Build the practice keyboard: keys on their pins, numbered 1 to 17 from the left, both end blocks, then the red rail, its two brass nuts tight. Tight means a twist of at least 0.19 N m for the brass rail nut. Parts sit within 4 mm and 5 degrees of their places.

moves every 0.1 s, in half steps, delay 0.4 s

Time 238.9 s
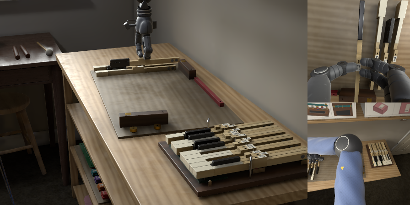C522 R491655760500600501476499597005t500485659i515512660m485512660e475532661

R526492378498498500500e496494396
R530490377e491496395
R532492376498498500500e488500396
R532492376e483498401
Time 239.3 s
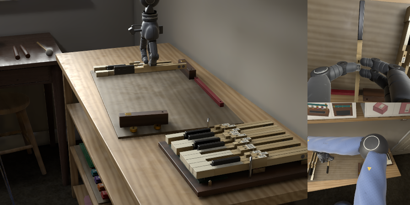C522 R497655733500600501476499597005t500485659i515512660m485512660e477529636

R535490378498498500500e479498402
R536490377e479514402
R537492379498498500500
R541492378
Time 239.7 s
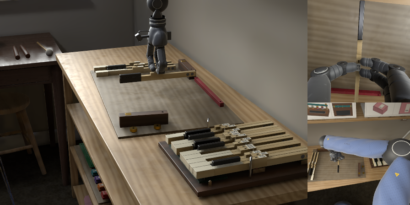C522 R505653702499600501474499597005t500485659i515512660m485512660e473527605

R541492378498498499500
R541490380498496499500e469504427
R544490381e468502434
R546490381e470504440
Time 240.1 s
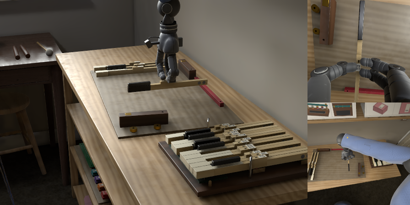C522 R513652678499600501472499596005t500485659i515512660m485512660e469529588

R548490382500498498500e474508447
R549492384e475510453
R549492384498498499500e480510464
R551490386e485508473
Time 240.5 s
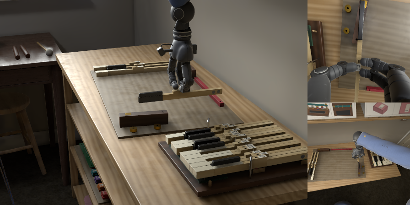C522 R523651651499600501471499596005t500485659i515512660m485512660e462529571

R553492387e489506480
R555496385498498499500
R555500387
R556502390
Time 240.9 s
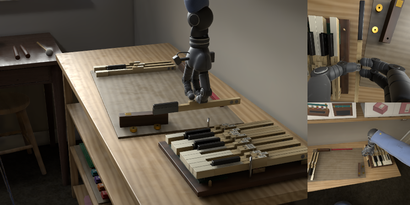C522 R535650624499600501469499595005t500485659i515512660m485512660e455531559

R554504397e514516513
R547502411t500508495m500495498e518512520
R537500435500500498500e518512522
R525502454e518516520
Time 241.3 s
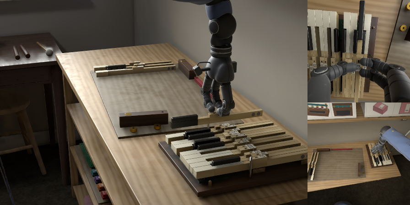C522 R548650598499600501468499595005t500485659i515512660m485512660e453532555

R516506473e516526514
R507506486e513526509
R502504493
hold
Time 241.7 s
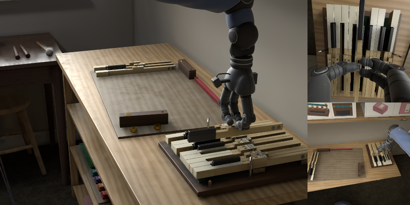C522 R558652580499600502468498595005t500485659i515512660m485513660e455534557

hold
hold
hold
hold
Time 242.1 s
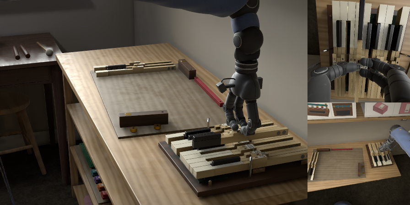C522 R561654576499600501468499595005t500485659i515513660m485513661e456537557

hold
hold
R495494503
hold
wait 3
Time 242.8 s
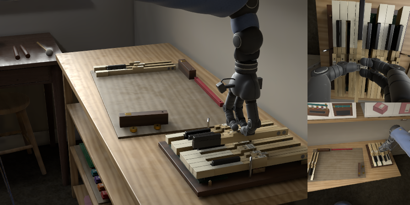C522 R561654577499600501468499595005t500485659i515513660m485513661e456537557

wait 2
R500496502
R505498503500500498500
R512502505501502496500
R517502508502502493500
R518500508500500494500
R517496508
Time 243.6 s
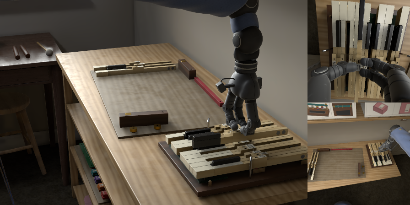C522 R561654577499600501468499595005t500485659i515513660m485513661e456537557

R510496508e517526518
R505496505e514528513
hold
R500496502
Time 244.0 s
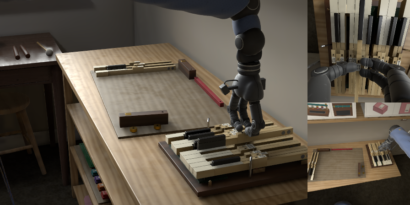C522 R565655578503600501469500595005t500485659i515513660m485513661e458539560

hold
hold
R496498501
R496502501
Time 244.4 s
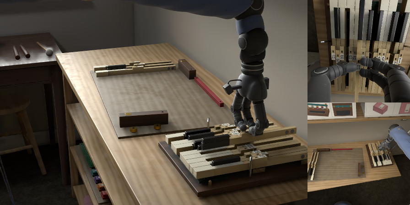C522 R567655579503600501469500595005t500485659i515513660m485513661e458541560

R496506501
R496510501
R496512501
R496512501
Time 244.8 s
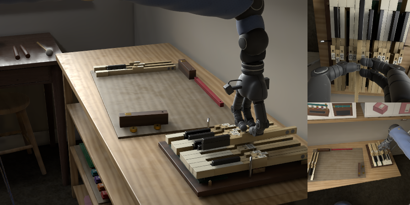C522 R567656579503600501469500595005t500485659i515513660m485513661e459542560

R496514501
R496514501
R497512503
R499508502t500506496i500495497m500496498
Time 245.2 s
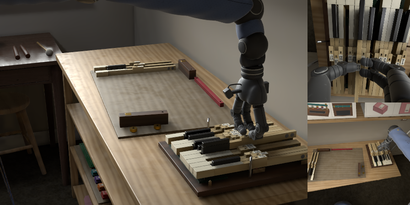C522 R567659579503600501469500595005t500485659i515513660m485513661e459543560

Rt500502499i500498499m500499499
Rt500499500i500501500m500501500
Rt500498500i500502500m500502500
Rt500496500i500504500m500504500
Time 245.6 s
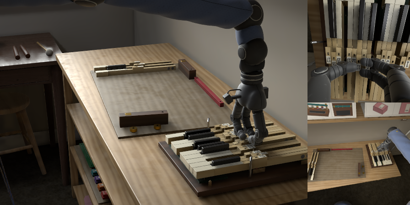C522 R567663579503600501469500595005t500485659i515513660m485513661e459545560

R496496501i500505500m500505500
hold
Ri500502500m500502500
hold
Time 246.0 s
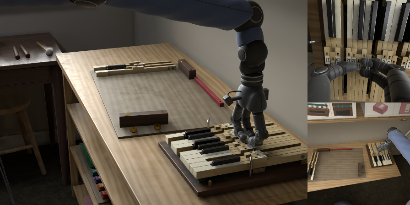C522 R567663579503600501469500595008t500484659i515514660m485514661e460546560

hold
hold
R495484503
R492474510
R487476528
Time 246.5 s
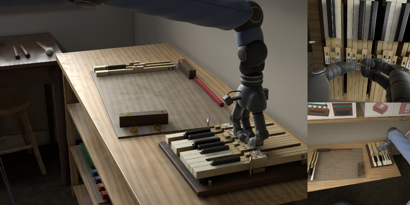C522 R567663579503600501469500595015t500481659i515518660m485518661e459546560

R476488552
R465496581e504496507
R456498602
R451498616
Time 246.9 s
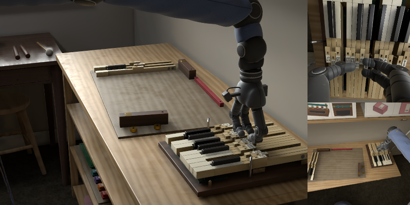C522 R567660581504600501469500595015t500481659i515518660m485518661e459544560

R448500619
R450500618502502501500e518500528
R450500618e519496532
R450498620500502502500
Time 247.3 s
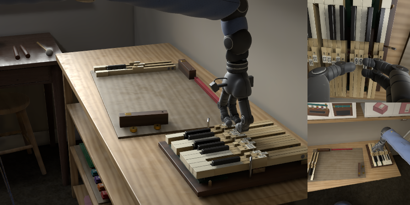C522 R559660600504600501469500595015t500481659i515518660m485518661e458542559

R450498620500502502500
R450500618e527506549
R450502618500502502500e526500551
R450500618e527502555
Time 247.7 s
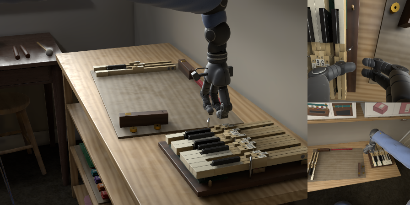C522 R546660629503600501470500595015t500481659i515518660m485518661e462541565

R450498618500502502500e528506561
R450498618e527506563
R449500621502502501500e529510571
R450500618e528510575
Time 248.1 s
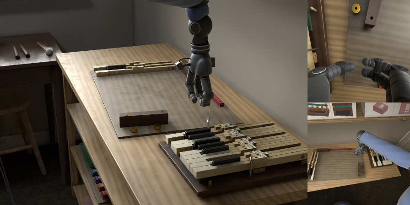C522 R537661652503600500471500596015t500481659i515518660m485518661e466541573

R448500619500502502500e527510580
R450500618e523508583
R449500621e521506590
R450500618502502501500e519510588
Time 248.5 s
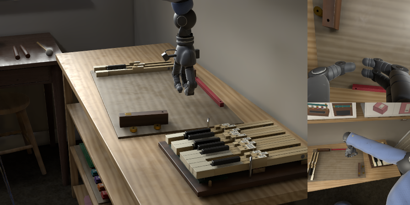C522 R526662678502600500473500596015t500481659i515518660m485518661e472541588

R449498621e512484604
R450500618500502502500e508478610
R450498618e506500604
R450500618e505514598
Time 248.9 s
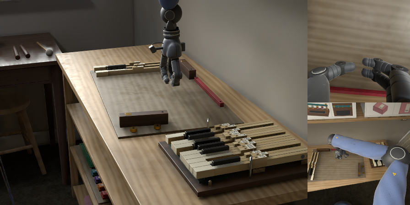C522 R514662708501600500474500597015t500481659i515518660m485518661e478541612

R448500617502502500500e501516599
R448500617e496516604
R450500618e492516603
R450500618e487518609
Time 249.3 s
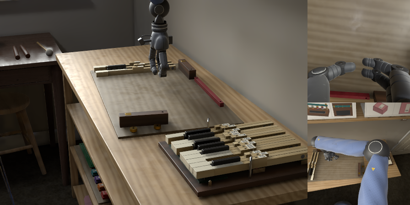C522 R504663731500600500475500597015t500481659i515518660m485518661e479538630

R452500610500500500500e483516602
R458500592e483516585
R467500573e484512566
R478502549
